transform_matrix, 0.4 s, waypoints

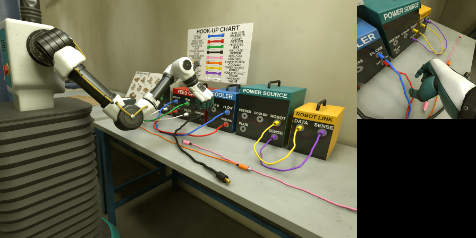R 563 -407 166, 36 28 -89, 28 -94 -18, 20, tips 15 22 124, 15 71 125, 6 43 74, -10 41 66, -22 39 60. Base. Camera -195 -969 377, 69 67 -28, 70 -72 3
matrix: 0.891 0.275 0.361 0.563 0.180 -0.944 0.276 -0.407 0.417 -0.181 -0.891 0.166; gripper: 0.020; thumb: 0.015 0.022 0.124; index: 0.015 0.071 0.125; middle: 0.006 0.043 0.074; ring: -0.010 0.041 0.066; little: -0.022 0.039 0.060
base: 0.000 0.000 0.000

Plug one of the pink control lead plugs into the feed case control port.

matrix: 0.815 0.486 0.316 0.541 0.384 -0.861 0.334 -0.416 0.434 -0.151 -0.888 0.165; gripper: 0.010; thumb: 0.015 0.026 0.124; index: 0.015 0.066 0.125; middle: 0.006 0.044 0.074; ring: -0.010 0.040 0.066; little: -0.021 0.039 0.059
base: 0.000 0.000 -0.001
